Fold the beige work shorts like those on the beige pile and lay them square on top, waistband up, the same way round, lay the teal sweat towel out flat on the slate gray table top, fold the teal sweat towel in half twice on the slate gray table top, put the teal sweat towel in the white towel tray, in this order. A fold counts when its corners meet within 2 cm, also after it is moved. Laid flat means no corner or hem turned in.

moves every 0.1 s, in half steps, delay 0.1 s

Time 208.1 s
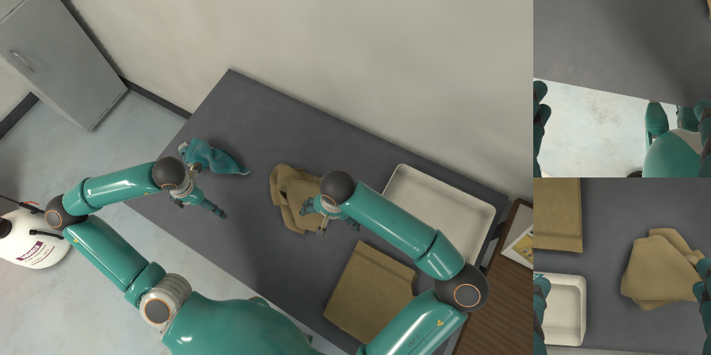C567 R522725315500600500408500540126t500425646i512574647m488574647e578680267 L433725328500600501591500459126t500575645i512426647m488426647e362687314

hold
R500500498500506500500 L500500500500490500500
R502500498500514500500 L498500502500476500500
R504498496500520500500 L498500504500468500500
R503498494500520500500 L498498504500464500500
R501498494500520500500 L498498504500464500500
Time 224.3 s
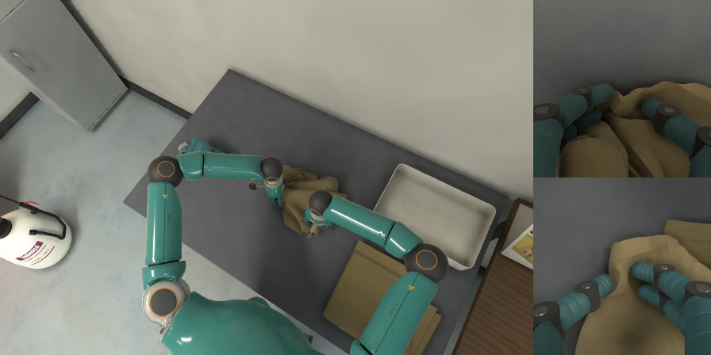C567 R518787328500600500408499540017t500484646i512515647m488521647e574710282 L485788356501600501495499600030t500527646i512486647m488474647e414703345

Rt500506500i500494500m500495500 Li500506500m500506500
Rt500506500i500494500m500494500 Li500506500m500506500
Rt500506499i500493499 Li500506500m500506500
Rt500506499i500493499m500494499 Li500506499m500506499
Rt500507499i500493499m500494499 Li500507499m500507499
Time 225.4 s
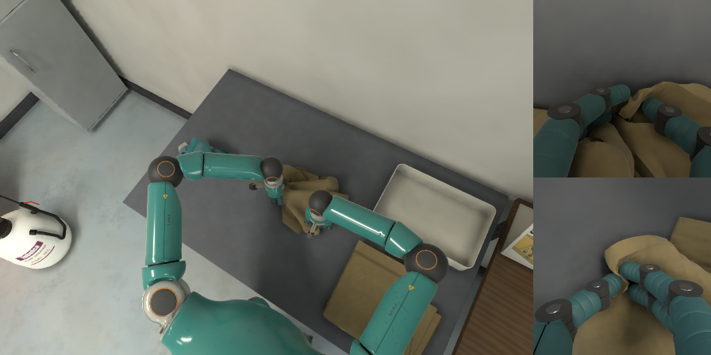C567 R518787328500600500408500540001t500491646i512506648m488512647e574710283 L485788356501600501495499600019t500527645i512499647m488484647e415703345

Rm500493499 Lm500506500
Rt500502499m500493499 Lm500505500
Rm500493499 Lm500505500
Rt500507497i500493497m500494497 Lm500506499
Rt500519491i500484493m500486493 Lm500506499
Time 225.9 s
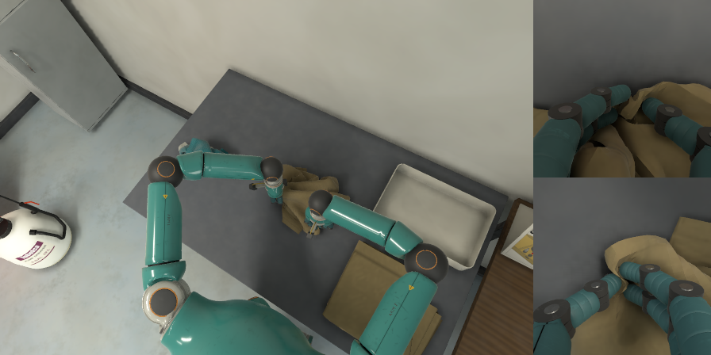C567 R518787328500600500408500540000t500491646i512506648m488508648e574710283 L485788356501600501495499600016t500527645i512499647m488489647e415703345

Rt500528483i500477487m500478488 Lm500506499
Rt500530480i500475485m500477486 Lm500506499
hold
Rm500477487 Lm500506499
hold
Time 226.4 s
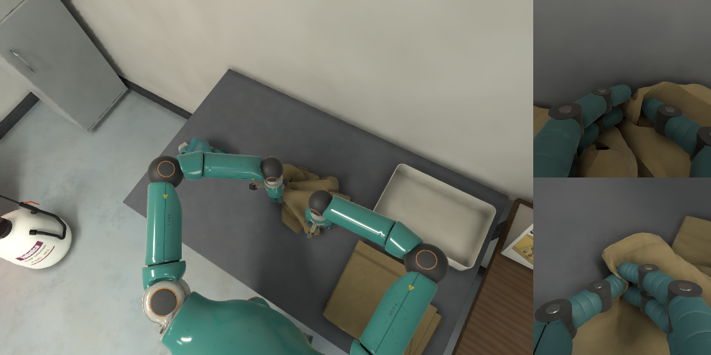C567 R518787328500600500408500540000t500494645i512504647m488506646e574710283 L485788356501600501495499600013t500527645i512500647m488494647e415703345

Lt500494499i500505498m500505498
Lt500482494i500514492m500513493
Lt500471488i500521487m500521488
Lt500471487i500520487m500522487
Lm500518489
hold
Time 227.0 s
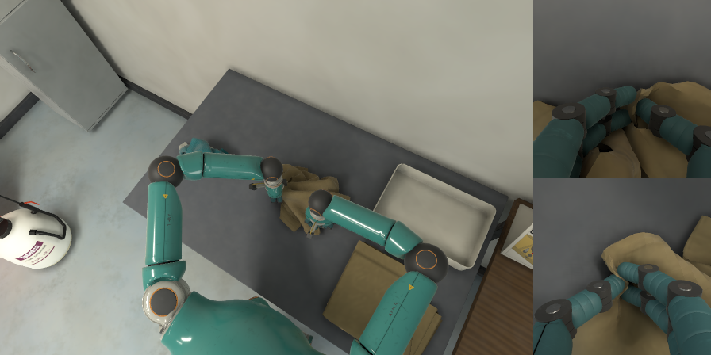C567 R518787328500600500408500540000t500494645i512504647m488506646e574710283 L484788356500600501495499600000t500520643i512504645m488502644e415703345

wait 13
R502496500 L496500500
R502488498 L492492501
R504478496 L490482501
R502474496 L488472501
R502470496 L488466501
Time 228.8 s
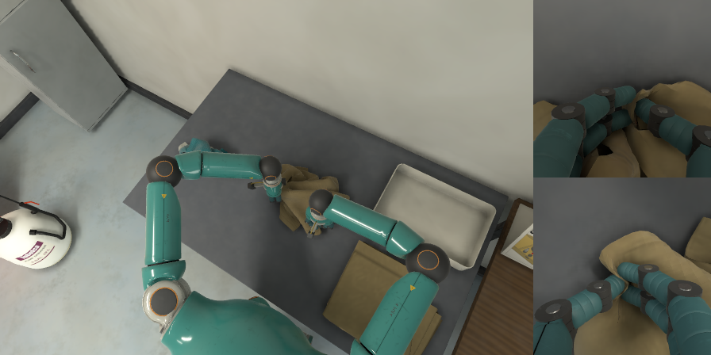C567 R518784328500600500408500540000t500494645i512504647m488506646e575708282 L483786356500600500495500600000t500519643i512504645m488503644e413702344

R501466494 L486466502
R501464494 L486464502
R501464494 L486462502
R503464494 L484462502
R501464494 L484464502e481476490
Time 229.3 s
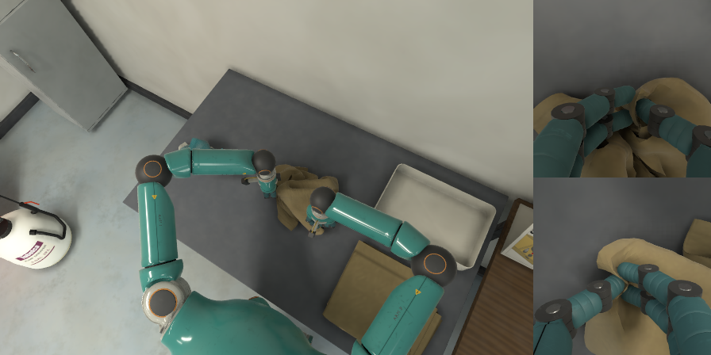C567 R519775326500600500408500540000t500494645i512504647m488506646e576704280 L479776357500600500495500600000t500519643i512503645m488503643e408698343

R501466494 L486464502
R504468496 L486466502
R502472496 L488470503
R502474496e499478494 L490474501
R502480496e501482494 L492478501
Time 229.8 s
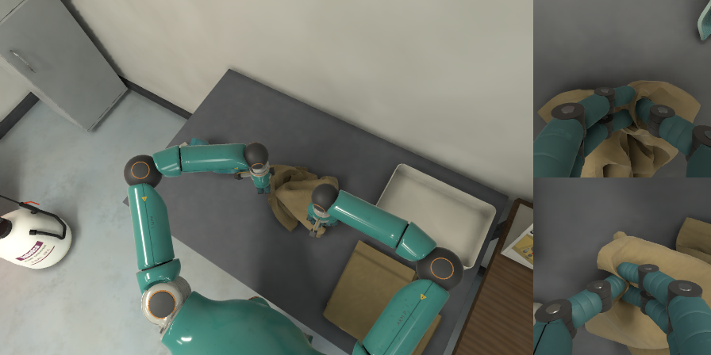C567 R519765324500600500408500540000t500494645i512504647m488506646e577698277 L475766357500600500494500600000t500519643i512503645m488503643e403692340

R502484498 L494484501
L496492500
R500498500
hold
hold
hold
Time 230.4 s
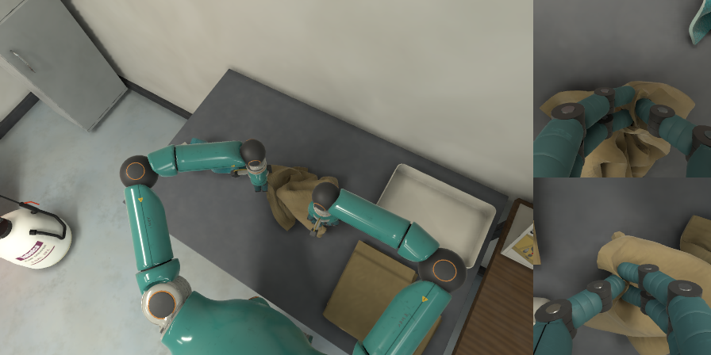C567 R520763324500600500408500540000t500494645i512504647m488506646e577697277 L474763357500600500495500600000t500519643i512503645m488503643e402692340

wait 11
R502488500504500498500 L496488500502496496500
R504474500508498497500 L492474503501494492500
R504464498508498497500 L490464503501492490500
R506460497508498497500 L488460503501492492500
R508454499508498497500 L489454505501492492500
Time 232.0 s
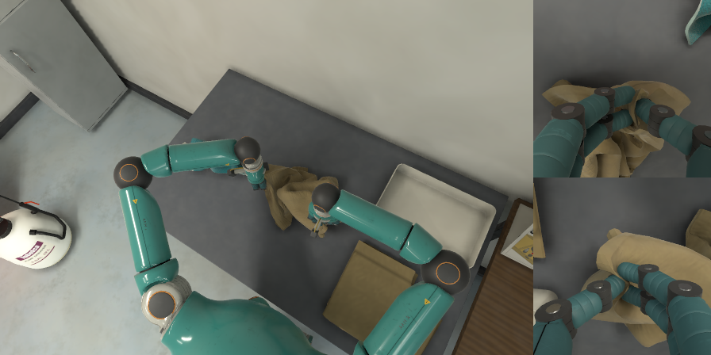C567 R520758324502600504408500539000t500494645i512504647m488506646e578694275 L473759358505600501491500600000t500519643i512503645m488503643e398690338

R508450499508496497500 L487450506501492492500
R508446497508496497500t500528482 L485446506501492492500
R510442497508498497500e502466480 L485442506501494492500e476480483
R510442497508498497500 L485440506501494492500
R510440499508498497500 L485440506503492492500
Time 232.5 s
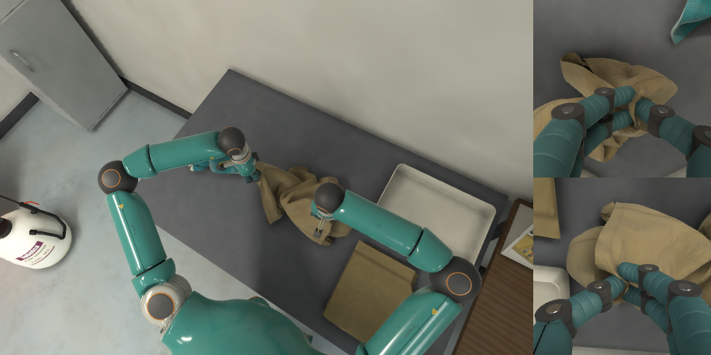C567 R523742323504599513407499536000t500494645i512504647m488506646e579685269 L469743360514599503483500599000t500519643i512503645m488503643e389685333

R510440499507498495500 L485440506501492492500
R510438499508498497500 L485438508501492492500
R510440497508496497500 L483440508501492492500
R510442497508496497500 L485442506501492492500
R510444497508498497500e498474480 L485444506501492492500
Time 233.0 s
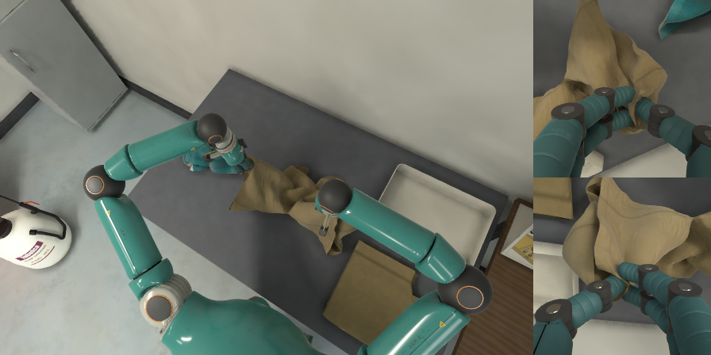C567 R525727323507598520406500534000t500494645i512504647m488506646e580680266 L465728361520598505476500597000t500519643i512503645m488503643e384683330

R510446499507498495500e496474480 L487446506503492492500e486488485
R508448499509498495500e498478482 L487448506505492489500e484488484
R506448497512498497500 L487448506505492489500e482492484
R508448497514498496500 L485450508505492489500e484492486
R510448497514498496500 L485448510507492487500
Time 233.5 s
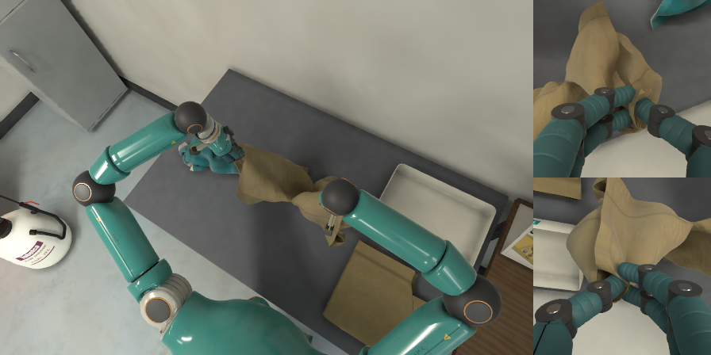C567 R528711323510595530405500532000t500494644i512504647m488506646e579673259 L461711363530595510468500595000t500519643i512503645m488503643e379680325

R508446497514498496500 L487446512507490487500
R508446499513498494500 L487446514507490489500
R508444499513498494500 L485444514507490489500
R508446497514498496500 L487444514507492487500
R508446497514498496500 L487446514507492487500
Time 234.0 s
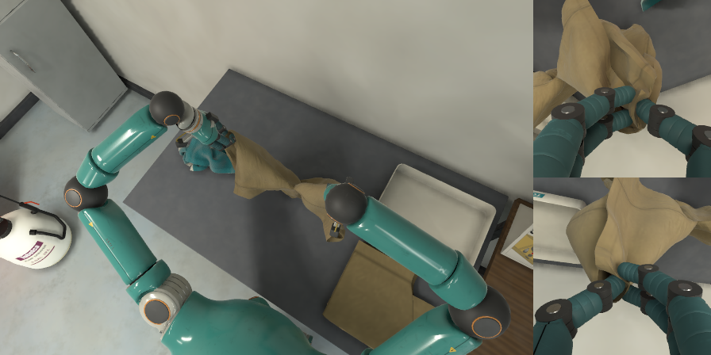C567 R530696322513590542404500529000t500494644i512504647m488506646e579669255 L457696367539590519460498592000t500519643i512503645m488503643e376679322

R510446497514498496500 L487448514507490487500
R508446497514498496500e496482480 L487448514507490487500
R508450497513498494500e496482480 L487450514507492487500
R508452497513498494500e496486484 L489452513507490489500
R506454499514498496500e498488486 L489454513507490489500
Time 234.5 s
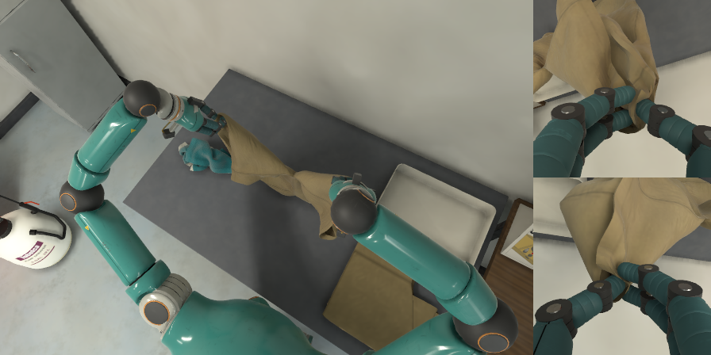C567 R533682322515583553404500527000t500494644i512504647m488506646e578665250 L454682371548583527453498588000t500519643i512503645m488503643e376677321

R506460499512498497500 L491460513507492487500
R506462497514498496500 L491462511507490487500
R506466497514498496500 L491466509507490487500
R504470498514498496500 L493468509507490487500
R504474498513498494500 L495476507507492487500
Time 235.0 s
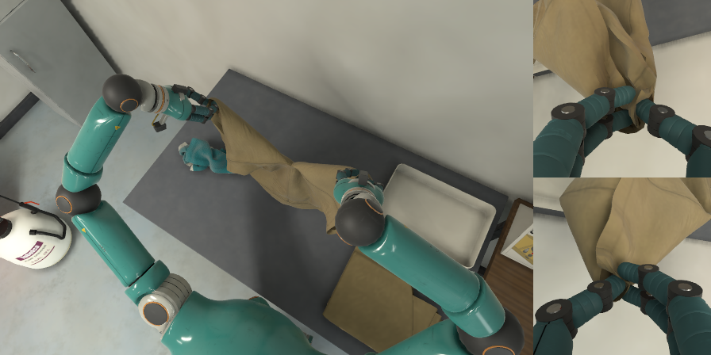C567 R534672322516577562403500526000t500495644i512504647m488506646e579663248 L452672374554576536445499584000t500519643i512503645m488503643e374677320

R504480498511498495500 L496482504507492489500
R502488498508498497500 L496490502505494493500
L498496500
R500500500
hold
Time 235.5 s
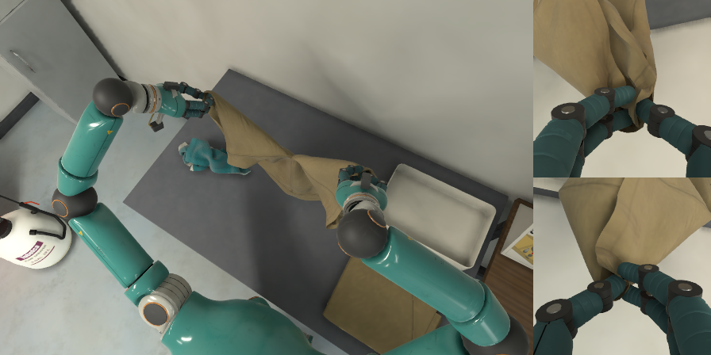C567 R535667322517570569403500524000t500495644i512504647m488506646e579663246 L451668375557570542441500580000t500519643i512503645m488503643e372678318

hold
hold
hold
hold
hold
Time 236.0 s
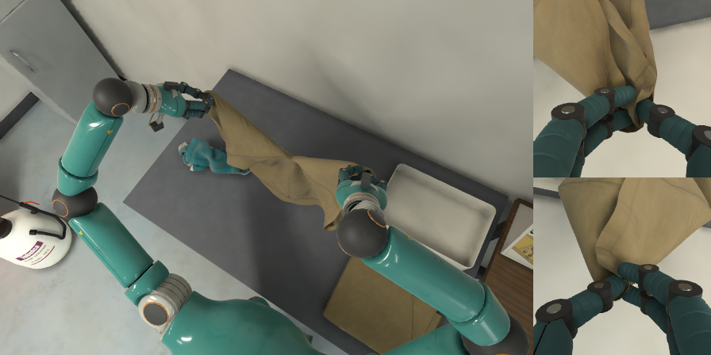C567 R535668322517571569403501524000t500495644i512504647m488506646e579663246 L451668375557570542441500581000t500519643i512503645m488503643e372678318

hold
hold
hold
hold
hold
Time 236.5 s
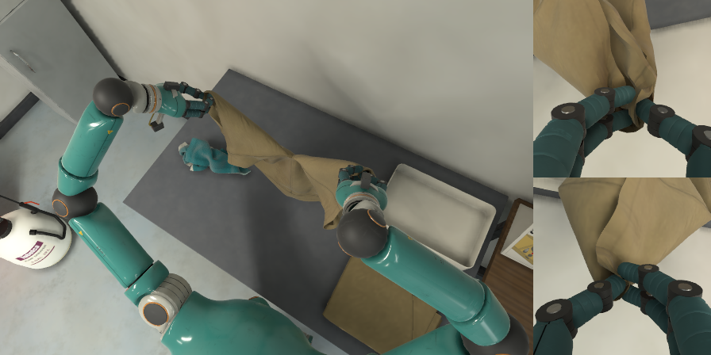C567 R535668322517571569403500524000t500495644i512504647m488506646e579663246 L451668375557570542441500581000t500519643i512503645m488503643e372678318

hold
hold
hold
hold
hold
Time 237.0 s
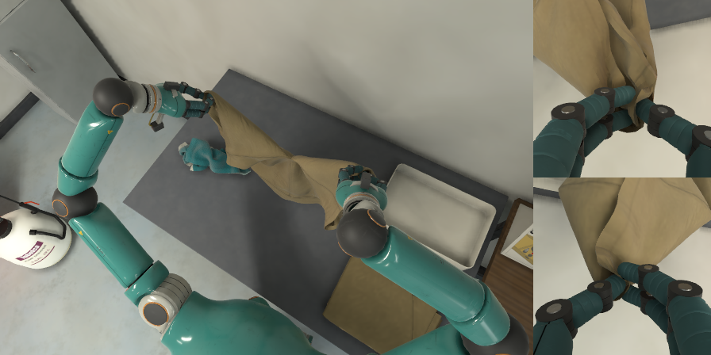C567 R535668322517571569403501524000t500495644i512504647m488506646e579663246 L451668375557570542441500581000t500519643i512503645m488503643e372678318

hold
hold
hold
hold
hold
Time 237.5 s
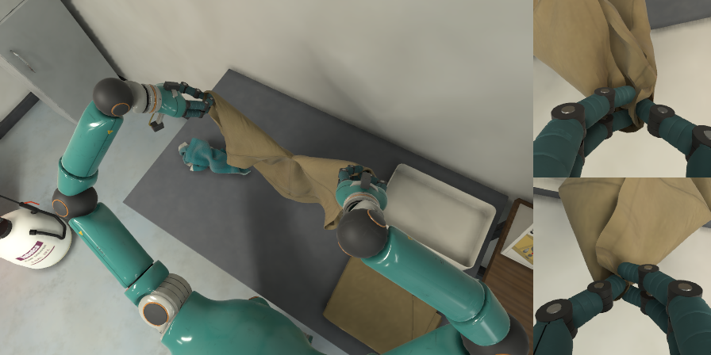C567 R535668322517571569403501524000t500495644i512504647m488506646e579663246 L451668375557570542441500581000t500519643i512503645m488503643e372678318

hold
hold
hold
hold
hold
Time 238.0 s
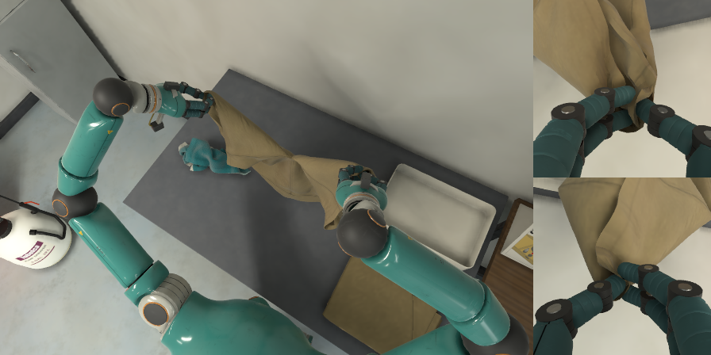C567 R535668322517571569403501524000t500495644i512504647m488506646e579663246 L451668375557570542441500581000t500519643i512503645m488503643e372678318

hold
hold
hold
hold
hold
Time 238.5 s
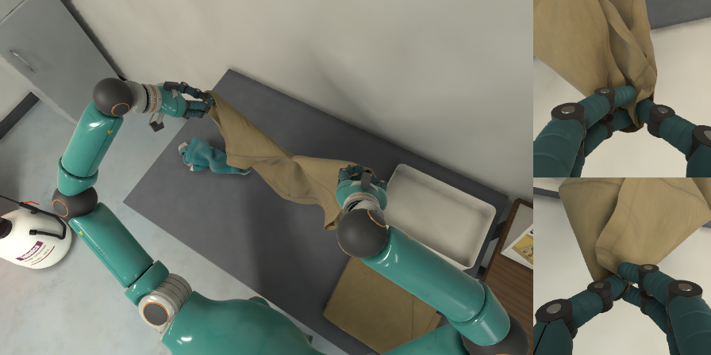C567 R535668322517571569403501524000t500495644i512504647m488506646e579663246 L451668375557570542441500581000t500519643i512503645m488503643e372678318

hold
hold
hold
hold
hold
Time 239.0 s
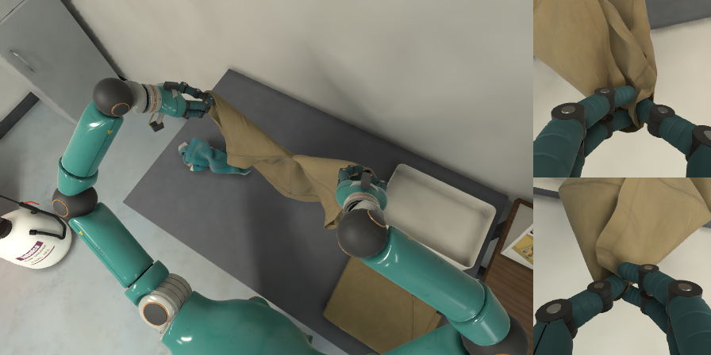C567 R535668322517571569403501524000t500495644i512504647m488506646e579663246 L451668375557570542441500581000t500519643i512503645m488503643e372678318

hold
hold
hold
hold
hold
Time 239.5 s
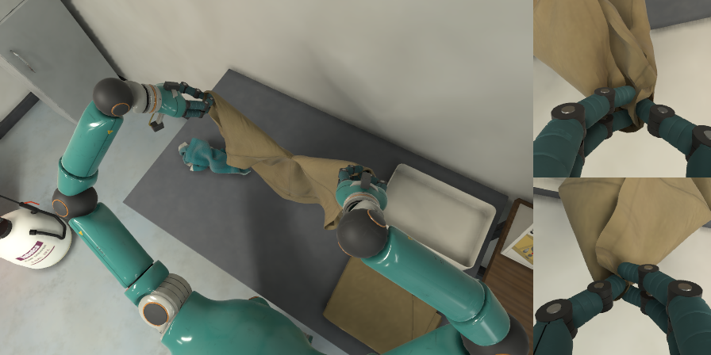C567 R535668322517571569403501524000t500495644i512504647m488506646e579663246 L451668375557570542441500581000t500519643i512503645m488503643e372678318

hold
R495500495 L495498493
R490500487498500502500 L490498485498500502500
R484498482 L485498478e494510501
R481498478498500500500 L483500474498500502500e490514501
R481498474 L478500470
